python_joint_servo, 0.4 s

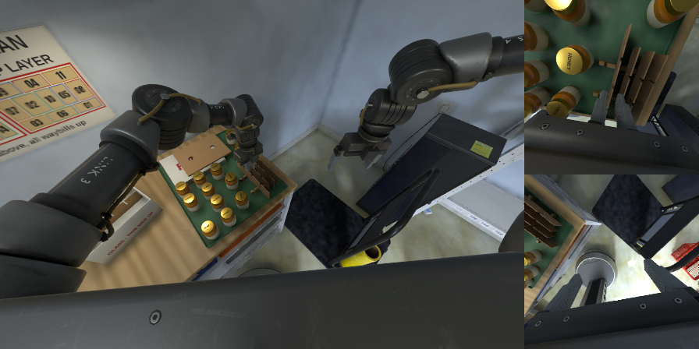R joints 122 43 -128 125 -65 10 -14, 440 -312 290, 0 0 -100, 0 -100 0, 110. L joints 88 -9 -120 55 -64 15 14, 586 8 125, 0 0 -100, 59 -81 0, 16. Torso joints 823. Base. Head -5 55. Camera 122 -8 728, 57 -5 -82, -8 -100 0
right.servo_j([2.124, 0.753, -2.230, 2.178, -1.133, 0.178, -0.238])
right.gripper.move(0.110)
left.servo_j([1.533, -0.155, -2.089, 0.960, -1.116, 0.258, 0.241])
left.gripper.move(0.016)
torso.move(0.823)
base.move(0.000, 0.000, 0.000)
head.move(-0.081, 0.959)

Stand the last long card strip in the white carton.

right.servo_j([2.124, 0.755, -2.230, 2.177, -1.132, 0.178, -0.240])
left.servo_j([1.490, -0.192, -2.123, 0.885, -1.087, 0.261, 0.206])
